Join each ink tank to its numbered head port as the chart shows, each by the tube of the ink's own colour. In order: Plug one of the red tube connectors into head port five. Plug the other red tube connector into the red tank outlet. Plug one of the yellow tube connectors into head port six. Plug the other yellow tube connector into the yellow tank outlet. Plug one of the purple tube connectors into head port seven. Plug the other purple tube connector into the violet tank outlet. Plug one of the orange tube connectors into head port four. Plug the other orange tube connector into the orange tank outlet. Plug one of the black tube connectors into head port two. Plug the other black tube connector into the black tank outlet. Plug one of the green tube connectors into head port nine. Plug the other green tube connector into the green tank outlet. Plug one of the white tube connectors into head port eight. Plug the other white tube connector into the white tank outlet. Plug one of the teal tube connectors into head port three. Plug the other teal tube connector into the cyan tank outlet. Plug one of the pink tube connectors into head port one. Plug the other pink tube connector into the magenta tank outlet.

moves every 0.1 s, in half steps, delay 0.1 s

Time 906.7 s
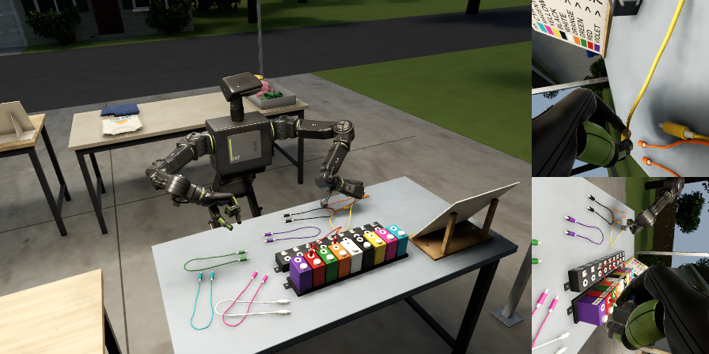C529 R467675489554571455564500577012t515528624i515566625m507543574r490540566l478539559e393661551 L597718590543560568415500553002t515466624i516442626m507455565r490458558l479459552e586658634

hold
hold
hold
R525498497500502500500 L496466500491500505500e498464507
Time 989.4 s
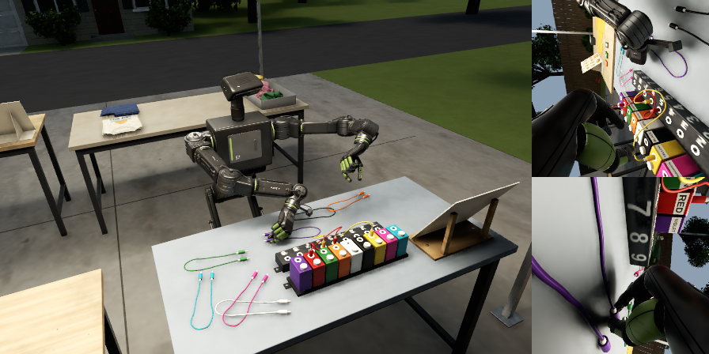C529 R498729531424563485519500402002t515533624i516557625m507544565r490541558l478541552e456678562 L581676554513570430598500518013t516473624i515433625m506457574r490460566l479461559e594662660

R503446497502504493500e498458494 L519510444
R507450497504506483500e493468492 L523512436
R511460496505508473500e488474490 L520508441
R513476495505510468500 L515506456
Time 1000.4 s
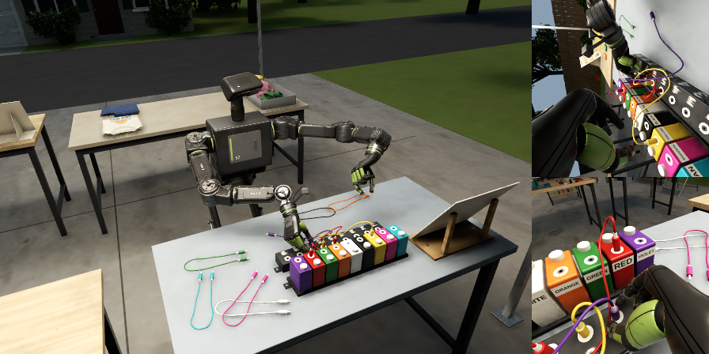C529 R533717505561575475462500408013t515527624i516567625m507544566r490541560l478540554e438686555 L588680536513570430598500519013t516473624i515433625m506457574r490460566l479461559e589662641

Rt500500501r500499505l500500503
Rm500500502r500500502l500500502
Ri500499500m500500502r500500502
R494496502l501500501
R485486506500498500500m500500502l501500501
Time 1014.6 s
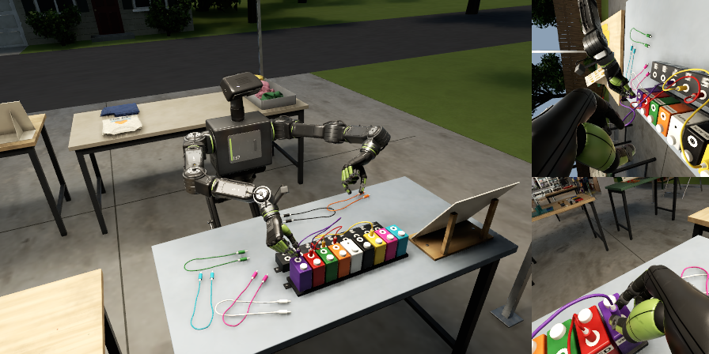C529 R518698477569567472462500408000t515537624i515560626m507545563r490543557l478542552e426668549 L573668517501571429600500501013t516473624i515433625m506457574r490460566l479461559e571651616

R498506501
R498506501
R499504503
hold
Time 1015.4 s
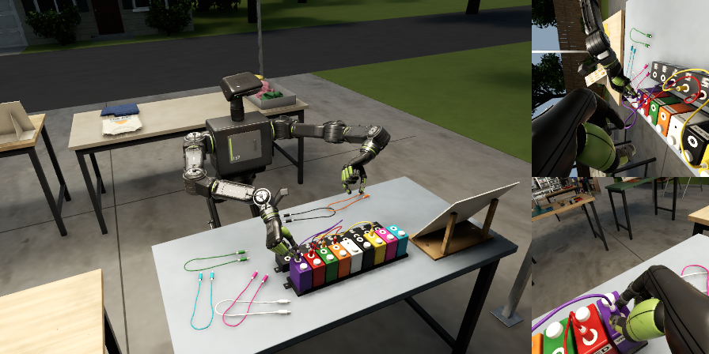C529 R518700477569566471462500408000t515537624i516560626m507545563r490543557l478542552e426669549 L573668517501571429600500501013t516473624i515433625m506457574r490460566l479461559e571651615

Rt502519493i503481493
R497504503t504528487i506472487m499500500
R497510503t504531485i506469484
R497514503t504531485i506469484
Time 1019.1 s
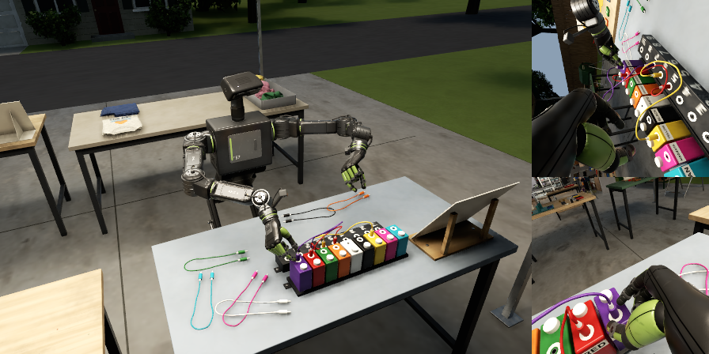C529 R516700478569567473463500407013t515528624i515569625m507544567r490541561l478540555e423669549 L582678539535570438587500549013t516473624i515433625m506457574r490460566l479461559e592657652

R467456536505488519500m500500502l500500502e467456498 L517520556501464502500
R471456543508486527500i500498500m500500502r500500502e483452500 L519524555500462500500
R480460542509480529500m500500502r500500502 L520524554500462500500
R484470536509476529500i500499500m500500502r500500502l500500501 L520526554501462502500e501506538
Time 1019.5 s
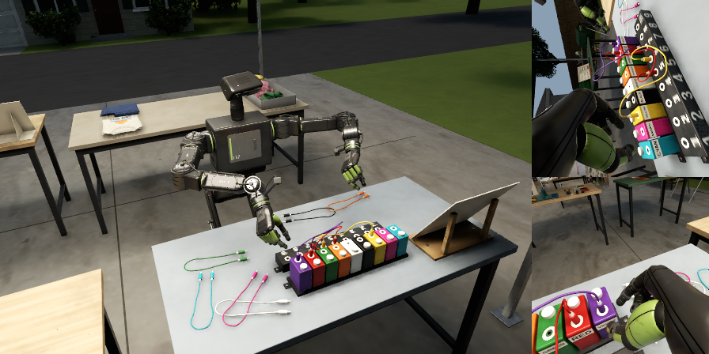C529 R509692486562576481471499404013t515527624i515567625m506543572r490541563l478539558e416660548 L587683551551570450570500571013t516473624i515433625m506457574r490460566l479461559e594658665

R490472525505472526500m500500502r500500502 L518520553500462500500
R494484517504470522500 L518524553500462500500
R496492512503468518500r500499501 L520526552501462502500
R499488513500468517500r500499501 L520522552500462500500
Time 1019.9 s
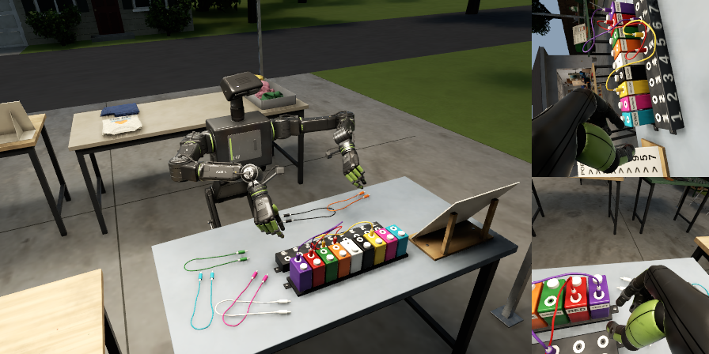C529 R506688492548588496491500400012t515527624i515567625m506543574r490541565l478539559e415654549 L592689564563570466547500588013t516473624i515433625m506457574r490460566l479461559e594660674

R499490513499468520500 L520524554502462499500
R499490513498468518500 L520522554502462499500
R499490513496466519500 L520522554500462500500
R497490514496466519500 L520524552500462500500
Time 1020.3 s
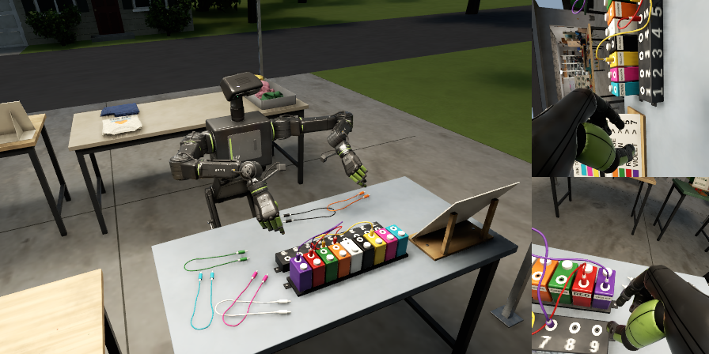C529 R506686496533594506519500402012t515527624i515567625m506543574r490540566l478539559e417652549 L598695578570570488517500599013t516473624i515433625m506457574r490460566l479461559e594663680

R497490514496468517500 L520524554500462500500
R499490515494468517500 L520524554500462500500
R499490515491468516500 L522522552502462499500
R497490516491468516500 L522524554502462499500
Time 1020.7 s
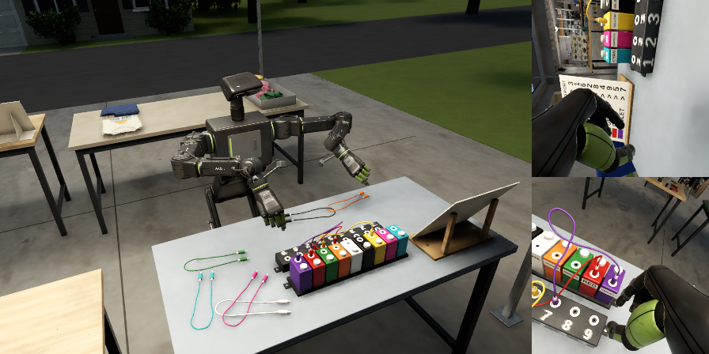C529 R506685498520598509540500408012t515527624i515567625m506543574r490540566l478539559e418651550 L603700589571571505492501600013t516473624i515433625m506457574r490460566l479461559e593664682

R497490516491466516500 L522524554500462500500
R498490518490466514500 L522522554500462500500
R498492518488468513500 L520530546500468500500
R497492516488468513500 L514548537502474499500
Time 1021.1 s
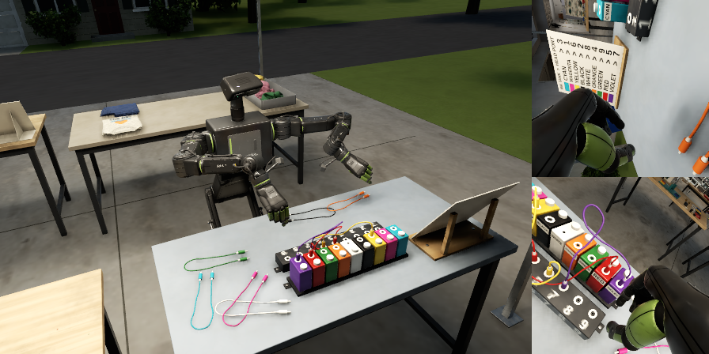C529 R506683502506600505561500421012t515527624i515567625m506543574r490540566l478539559e420650550 L608706601566571525464501593013t516473624i515433625m506457574r490460566l479461559e593665684

R496490517488468513500e501488502 L508556522502484499500
R498492518487468511500 L501554508500494500500
R496492519485468510500 L499538503
R496492519485468510500
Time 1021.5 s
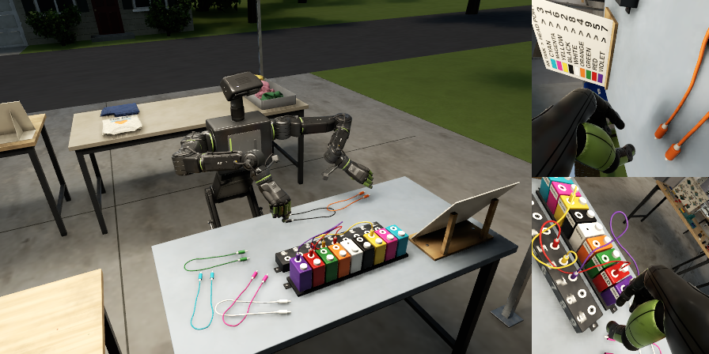C529 R505681505496600495579500438012t515527624i515567625m506543574r490540566l478539559e419649550 L611717607562571534452500588013t516473624i515433625m506457574r490460566l479461559e593667683

R494490519485468510500 L496500500
R494490519486468508500
R496490517485468506500
R496492519483468506500
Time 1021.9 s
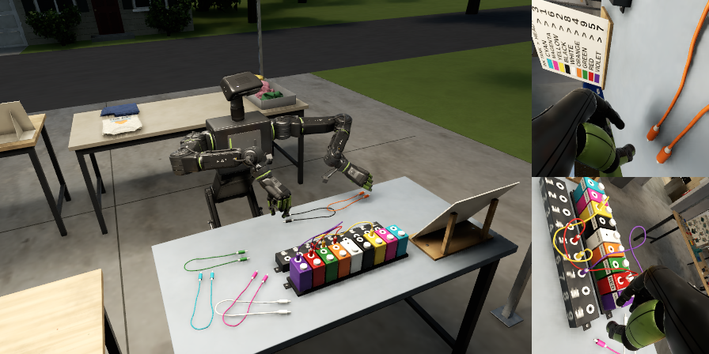C529 R505680508492598481591500459012t515527624i515567625m506543574r490540566l478539559e417648550 L610720607562571533452500588013t516473624i515433625m506457574r490460566l479461559e593667683

R494492519482466504500
R494492517482466503500
R494494517484468502500e481498501
R492492518484468502500
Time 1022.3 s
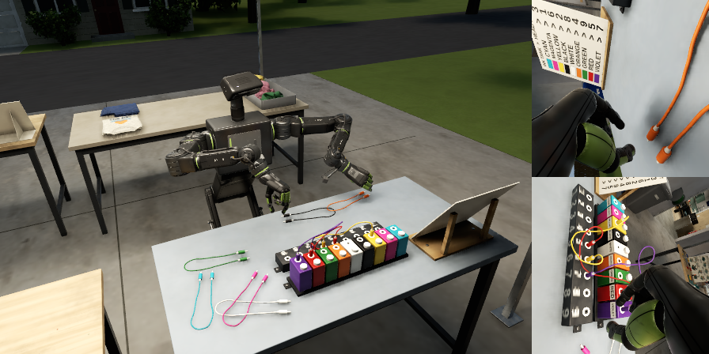C529 R504678512495593464599500487012t515527624i515567625m506543574r490540566l478539559e412649550 L610720607562571533452500588013t516473624i515433625m506457574r490460566l479461559e593667683

R493492520483468500500
R494494517482468498500
R494494517482468498500
R492492518482468498500
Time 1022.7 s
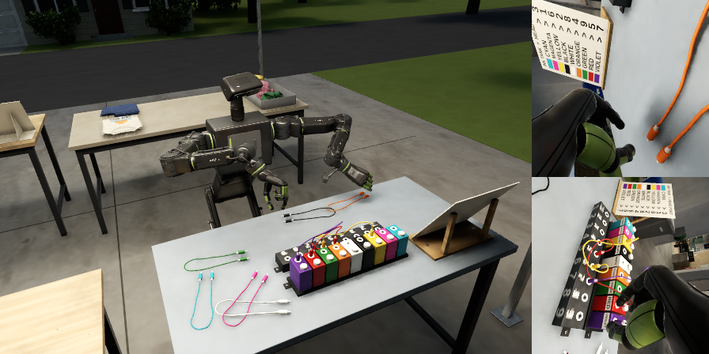C529 R504677515504588453600500508012t515527624i515567625m506543574r490540566l478539559e407650550 L610719607562571533452500588013t516473624i515433625m506457574r490460566l479461559e593668683

R492494518483468496500
R491492516483468494500
R491492516483468494500
R491494516485466493500
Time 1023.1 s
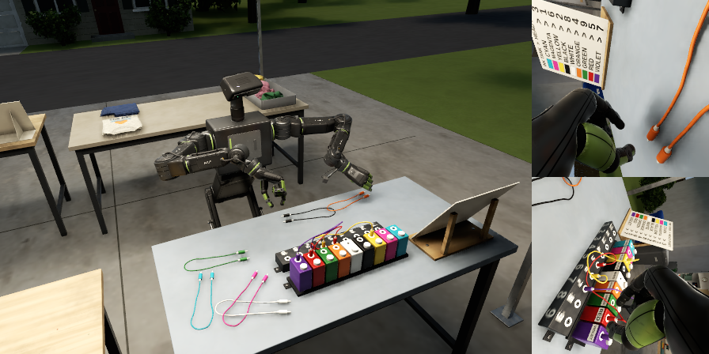C529 R503675518519581444595500532012t515527624i515567625m506543574r490540566l478539559e402654550 L610719607562571533452500588013t516473624i515433625m506457574r490460566l479461559e593668683

R490494514486468490500
R492494514486470490500
R495496510491480493500
R496496506497492497500
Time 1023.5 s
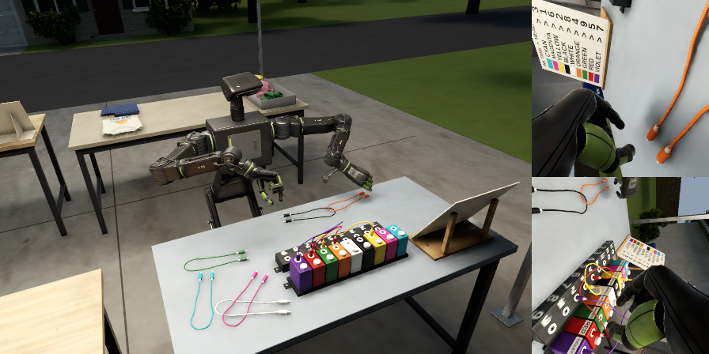C529 R503674521537572441584500553012t515527624i515567625m506543574r490540566l478539559e396659550 L610719607562571533452500588013t516473624i515433625m506457574r490460566l479461559e593668683

R496498501
hold
R498498501
hold
L498496501
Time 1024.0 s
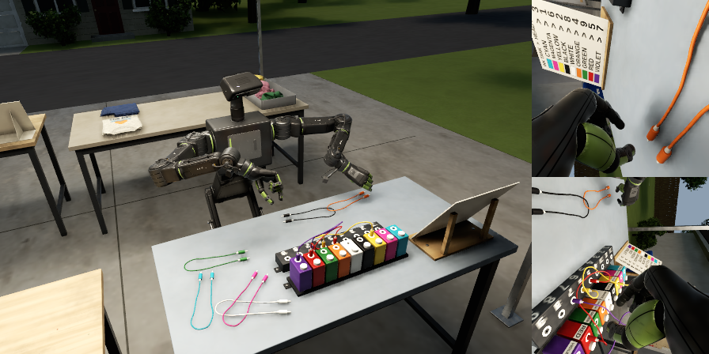C529 R503674521540571442583500557012t515527624i515567625m506543574r490540566l478539559e396660550 L610720607562571533452500588013t516473624i515433625m506457574r490460566l479461559e593668683

hold
L499496498
hold
hold
L496500501
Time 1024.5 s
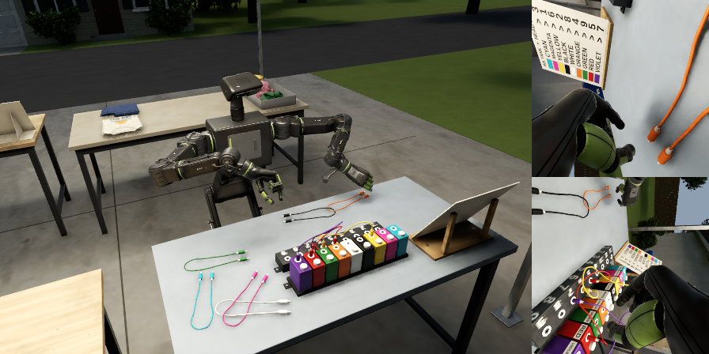C529 R503674521540571442583500556012t515527624i515567625m506543574r490540566l478539559e396660550 L611719606562571533452500588013t516473624i515433625m506457574r490460566l479461559e593668683

L492516501502500495500
L490532502505500490500e503506475
L491538499505500492500e505502473
L493534498504500494500e502508478
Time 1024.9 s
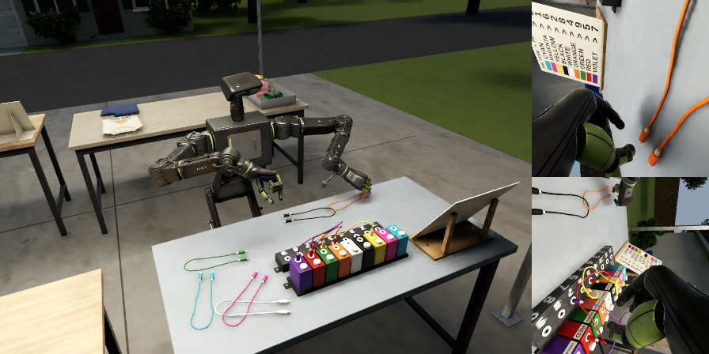C529 R503674521540571442583500556012t515527624i515567625m506543574r490540566l478539559e396660550 L610724606565567535452500588013t516473624i515433625m506457574r490460566l479461559e594668680

L494528500e501512487
L497520503e500504489
L498510501e500502496
L498500501
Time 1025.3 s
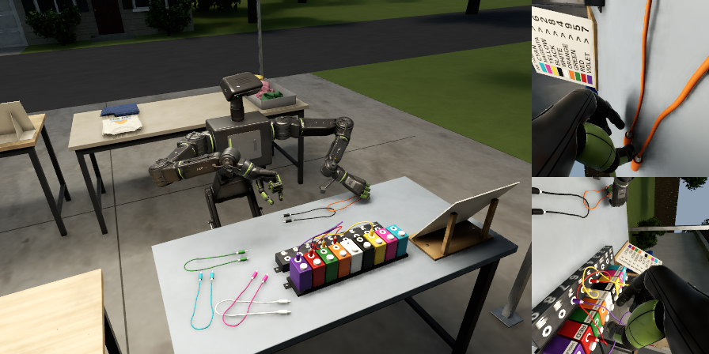C529 R503674521540571442583500556012t515527624i515567625m506543574r490540566l478539559e396660550 L609730606566566536452500588013t516473624i515433625m506457574r490460566l479461559e594670677

hold
hold
L501500502
L503502501
L503500501
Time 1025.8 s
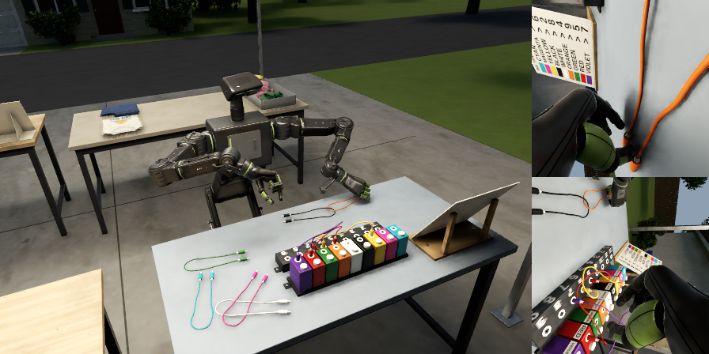C529 R503674521540571442583500556012t515527624i515567625m506543574r490540566l478539559e396660550 L609731606566566536453500588013t516473624i515433625m506457574r490460566l479461559e594670677

hold
hold
L498498501
Lt500495500i500504500
hold
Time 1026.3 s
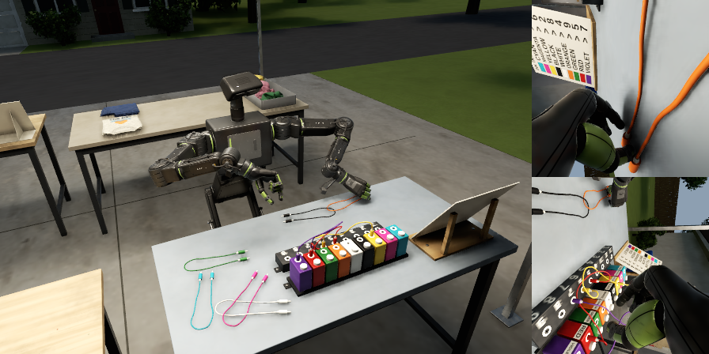C529 R503674521540571442583500556012t515527624i515567625m506543574r490540566l478539559e396660550 L610731606566566536452500588013t515473624i515433625m506457574r490460566l479461559e594670677

Lt500495500i500504500
Lt500496500i500504500
Lt500496500i500504500
Lt500495500i500504500
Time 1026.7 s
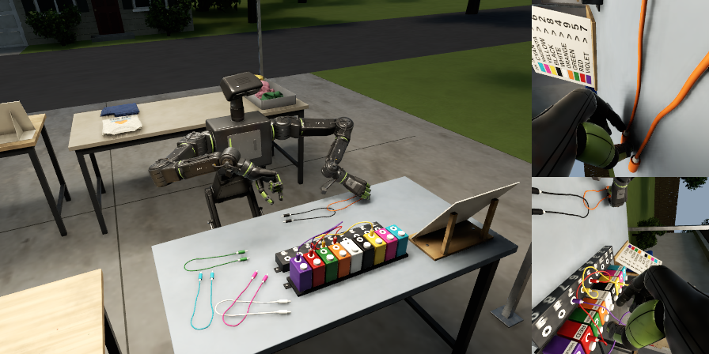C529 R503674521540571442583500556012t515527624i515567625m506543574r490540566l478539559e396660550 L610731606566566536452500588004t515467624i515438625m506457574r490460566l479461559e594670677

Lt500495500i500504500
Lt500499500i500501500
Lt501494498i501507498m500500499r500499499l500500499
Lt502488495i502513495m500500497r500500497l500500497
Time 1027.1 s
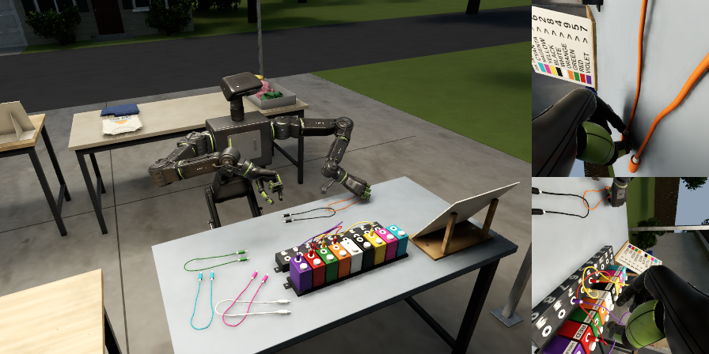C529 R503674521540571442583500556012t515527624i515567625m506543574r490540566l478539559e396660550 L610731606566566536452500588002t514465625i515440626m506457574r490460565l479461559e594670677

Lt502485494i503515494
Lt502488496i502512496m500500497r500500497l501500497
Lt501493498i501507498m500500497r500500497l501499498
Lt501495498i501505498m500500497l501499498
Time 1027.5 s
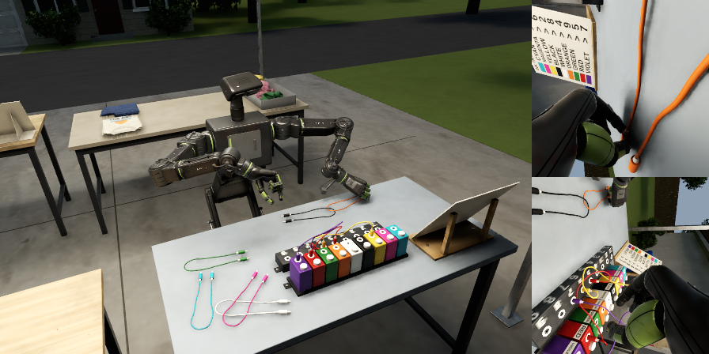C529 R503674521540571442583500556012t515527624i515567625m506543574r490540566l478539559e396660550 L610731606566566536452500588000t515464624i516442625m507457571r490460562l479461556e594670677

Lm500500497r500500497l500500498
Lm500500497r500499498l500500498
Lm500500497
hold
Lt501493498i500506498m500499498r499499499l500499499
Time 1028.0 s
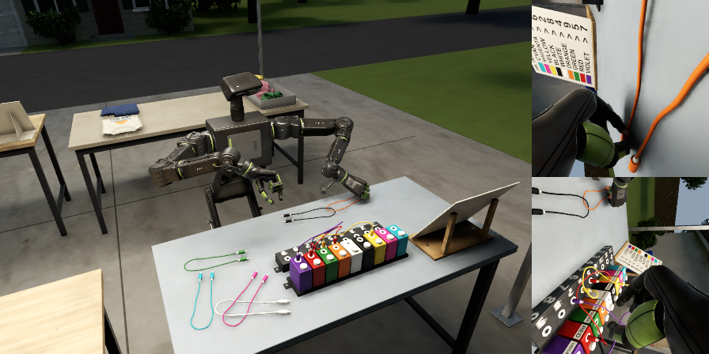C529 R503674521540571442583500556012t515527624i515567625m506543574r490540566l478539559e396660550 L610731606566566536452500588001t515465624i516441625m507456566r491459559l479460553e594670677

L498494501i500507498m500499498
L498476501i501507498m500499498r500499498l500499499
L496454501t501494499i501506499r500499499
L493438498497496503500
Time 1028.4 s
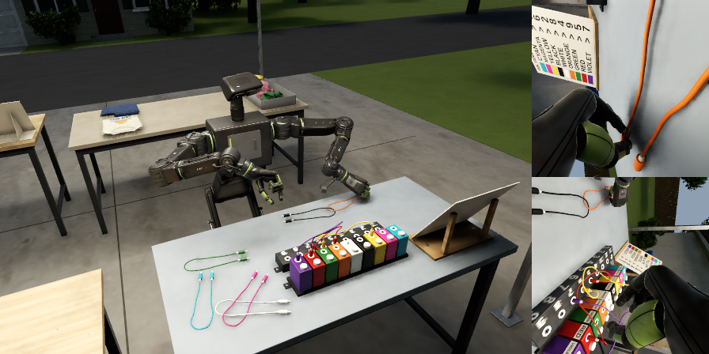C529 R503674521540571442583500556012t515527624i515567625m506543574r490540566l478539559e396660550 L610728606566566536453500588001t515464624i516441625m507455564r490458557l478459552e594670677

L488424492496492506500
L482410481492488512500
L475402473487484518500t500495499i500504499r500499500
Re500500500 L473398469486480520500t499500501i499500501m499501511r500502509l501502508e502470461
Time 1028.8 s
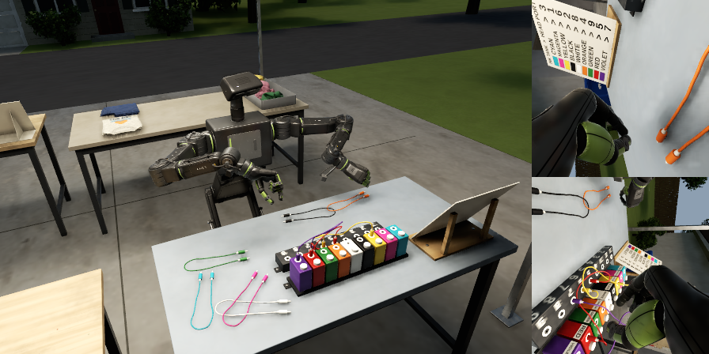C529 R503674521540571442583500556012t515527624i515567625m506543574r490540566l478539559e396660550 L607711603559572537447501585000t516459623i517446624m507455563r490458557l478459552e594666678

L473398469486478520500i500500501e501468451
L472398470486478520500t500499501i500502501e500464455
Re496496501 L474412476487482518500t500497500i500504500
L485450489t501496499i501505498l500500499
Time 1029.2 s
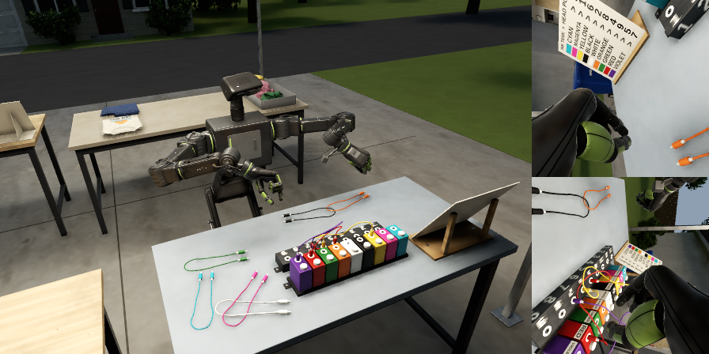C529 R503674521540571442583500556012t515527624i515567625m506543574r490540566l478539559e396660550 L601690596541583536434500575000t515460624i516446626m506456574r490460566l479461560e594660669

L495484498t501488496i502512495m501500497r500500497l500500497
Lt500495498i501505498
Lt500495499m500500497r500500497l500500497
L500510506501502497500t500498499i500502499r500500499l500500499
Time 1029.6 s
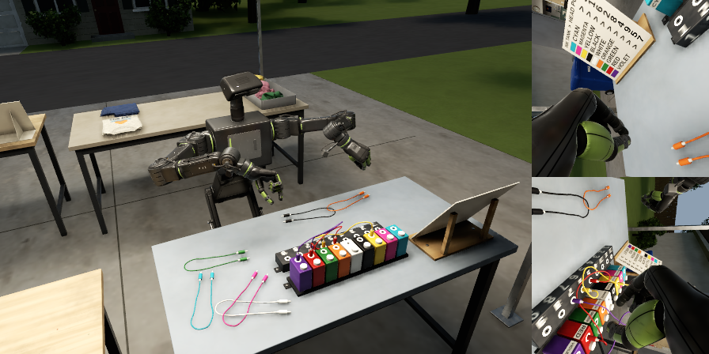C529 R503674521540571442583500556012t515527624i515567625m506543574r490540566l478539559e396659551 L600686595539585536432500573000t515458624i517448625m507456572r490460563l479461557e594657666

L508534514506506493500t500505500i499496500m500500501r500500501l500500501
L516560524508512488500t500512500i499489500m500500503r500500502
L523580532511516485500t500514500i499487500r500500502l500500502
L526588535513516482500t500510500r500500502l500500502
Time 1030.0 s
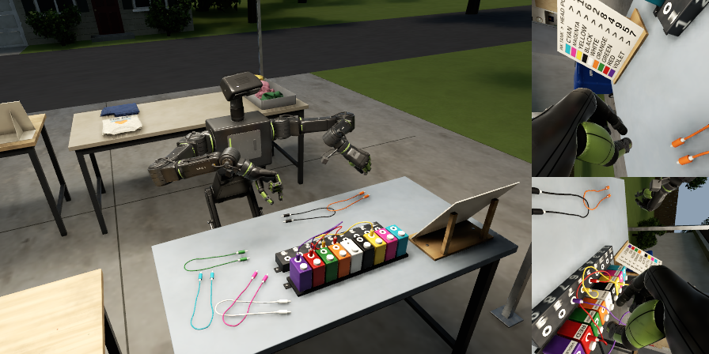C529 R503674521540571442583500556012t515527624i515567625m506543574r490540566l478539559e396659551 L603696599546580537437500578002t515466624i516441625m506456573r490460564l479461558e594660670

L526592535513518482500
L520584531510516486500
L510566520505510492500
L503542507
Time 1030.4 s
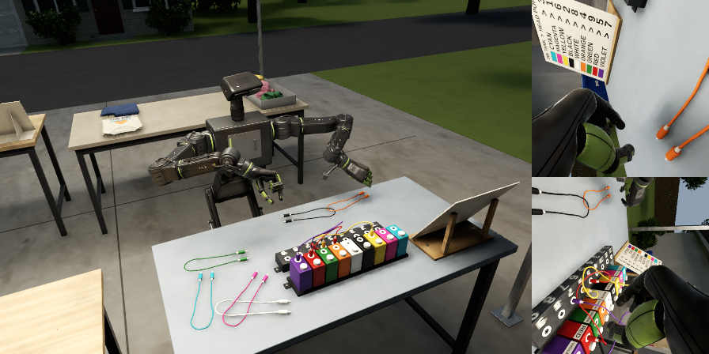C529 R503674521540571442583500556012t515527624i515567625m506543574r490540566l478539559e396659551 L609715606559571538446500584013t515473624i516434625m506456574r490460566l478461559e594666679

L499518503
hold
hold
hold
L500516500504500494500
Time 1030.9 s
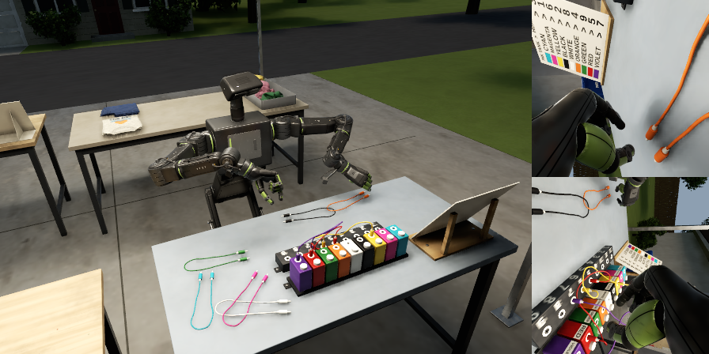C529 R503674521540571442583500556012t515527624i515567625m506543574r490540566l478539559e396659551 L609719606560571537447500585013t515473624i515434625m506456574r490460566l478461559e594667680

L501536497507500489500
L501542497505500490500e502508471
L500538500503500492500
L498528501
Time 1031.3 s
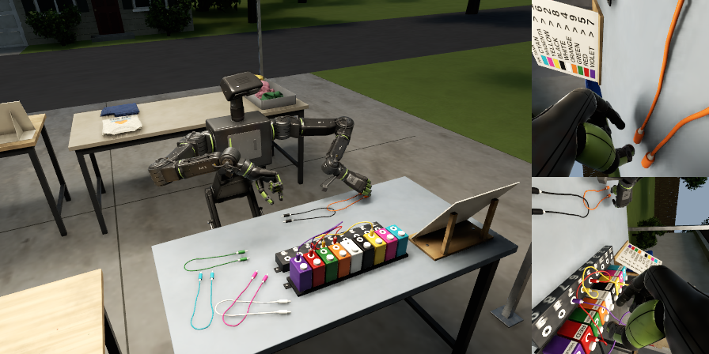C529 R503674521540571442583500556012t515527624i515567625m506543574r490540566l478539559e396659551 L610727606564566540447500585013t515473624i515434625m506456574r490460566l478461559e594669676

L497522503
hold
L498500501
hold
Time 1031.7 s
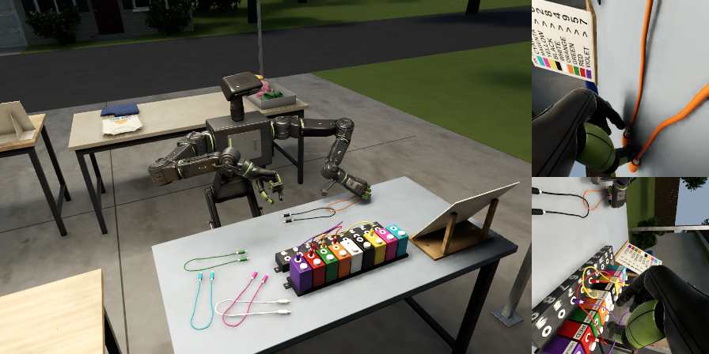C529 R503674521540571442583500556012t515527624i515567625m506543574r490540566l478539559e396659551 L610731606565565540447500585013t515473624i515434625m506456574r490460566l478461559e594670674

hold
L498500501
L501500502
hold
hold
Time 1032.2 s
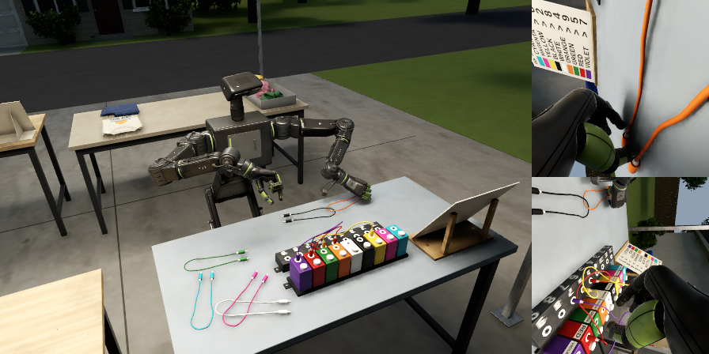C529 R503674521540571442583500556012t515527624i515567625m506543574r490540566l478539559e396659551 L610731606565565540447500585013t515473624i516434625m506456574r490460566l478461559e594670674

L498498501i499500500
hold
Lt501495500i500504500
Lt501496500
Lt501496500i501505500
Lt501496500i501505500
Li500505500
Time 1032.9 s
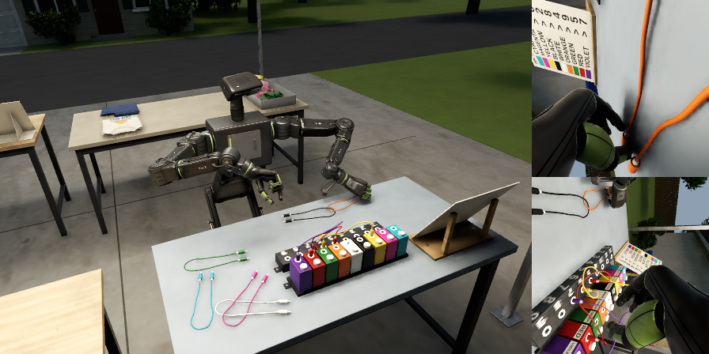C529 R503674521540571442583500556012t515527624i515567625m506543574r490540566l478539559e396659551 L610731606565565540447500585008t515470624i515437625m506456574r490460566l478461559e594670674

Lt500496500i500505500
Lt500496500i500506500
Lt500496500i501506500
Lt501496499i501507498
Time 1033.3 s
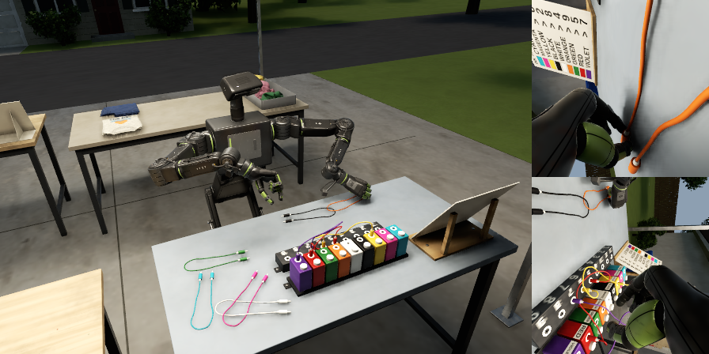C529 R503674521540571442583500556012t515527624i515567625m506543574r490540566l478539559e396659551 L610731606565565540447500585003t515466624i516441626m506456574r490460566l478461559e594670674

Lt501490496i502512495m500500497r500499498l501500498
Lt502485494i503516492r500500497
Lm500500497r500500497l501499497
Lt502484495i503516494m500500497r500500497
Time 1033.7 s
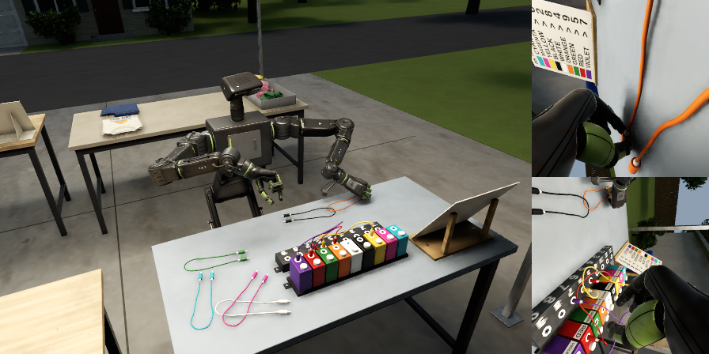C529 R503674521540571442583500556012t515527624i515567625m506543574r490540566l478539559e396659551 L610731606565565540447500585001t515465624i516443625m506456572r490460564l479461558e594670674

Lm500500497r500500497l500500498
Lm500500497r500500497l500500498
hold
Lt502485495m500500497r500499497l500499498
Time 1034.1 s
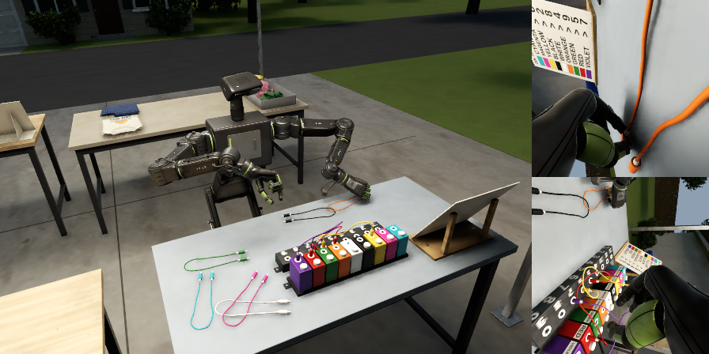C529 R503674521540571442583500556012t515527624i515567625m506543574r490540566l478539559e396659551 L610731606565565540447500585001t515465624i516443626m506456568r490460560l479460555e594670674

hold
Lm500500497r500499498l500499498
hold
L498498501m500499498r499499498l500499498
L498496501
hold
Lt502487496i502514495m500500499r500498499
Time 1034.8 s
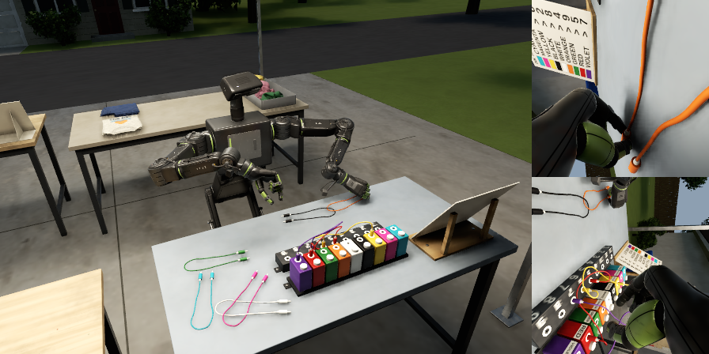C529 R503674521540571442583500556012t515527624i515567625m506543574r490540566l478539559e396659551 L610731606565565540447500585001t515465624i516443626m506455563r490458556l478458551e594670674

Lt502492498i501509497
Lt502494498i501508497r500499500
Lm500501501r500500501l500500501
Lt501493498i501508498
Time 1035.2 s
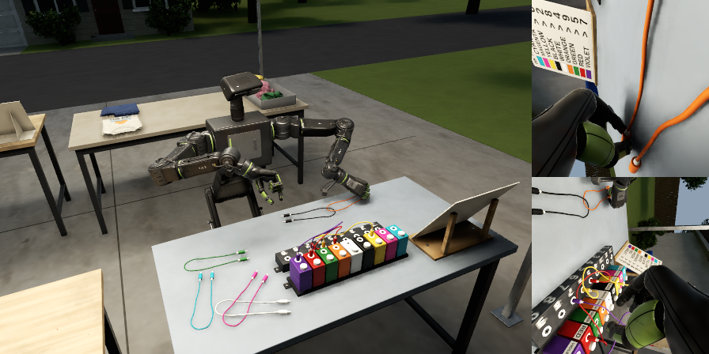C529 R503674521540571442583500556012t515527624i515567625m506543574r490540566l478539559e396659551 L610731606565565540447500585002t515466624i516443626m506455563r490457555l478458551e594670674

Lt501494499i501505499m500500501
Lt500498500i500502500m500499500
Lt500501500i500499500m500499499r500500499l500500499
Lt500503499i500497499
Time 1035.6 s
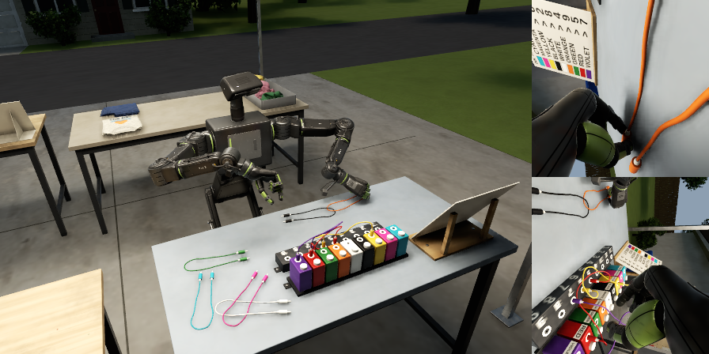C529 R503674521540571442583500556012t515527624i515567625m506543574r490540566l478539559e396659551 L610731606565565540447500585003t515466625i516442626m506455564r490457556l478458552e594670674

Lt500504499i500496499
Lt500504500
Lt500501500i499496500m500500502r500502502l501502502
Lm500503505r500502506l501501503
